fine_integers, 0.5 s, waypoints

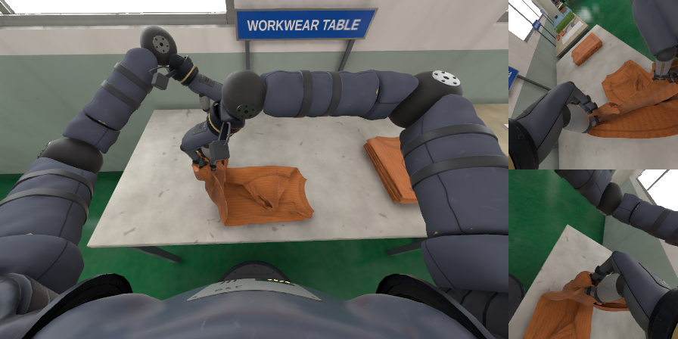R 378 124 311, 0 1 -100, 15 99 0, 3, tips 14 33 125, 22 50 125, 4 51 127, -13 48 121, -28 49 110. L 557 113 310, 0 0 -100, -3 100 0, 1, tips 14 -36 125, 20 -52 126, 3 -52 126, -12 -47 122, -28 -49 110. Base. Head 0 55. Camera 122 1 661, 57 0 -82, 0 -100 0
37793,12380,31087,-2357,-31296,-81,260,1440,3263,12545,2156,4979,12538,419,5067,12706,-1293,4755,12130,-2794,4893,10952,55732,11271,31022,440,-31409,-69,117,1425,-3564,12477,2047,-5200,12603,329,-5163,12588,-1243,-4699,12175,-2787,-4876,10957,0,0,0,11,9608

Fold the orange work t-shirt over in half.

37304,8581,28495,-2076,-31288,-641,0,1681,5647,11737,2027,4184,12108,477,4150,12235,-1287,4727,12116,-2769,4975,10944,55367,7912,28319,797,-31392,-322,0,1648,-5505,11786,1974,-4018,12164,402,-4588,12316,-1235,-4738,12153,-2784,-4958,10951,0,0,3,-8,9605
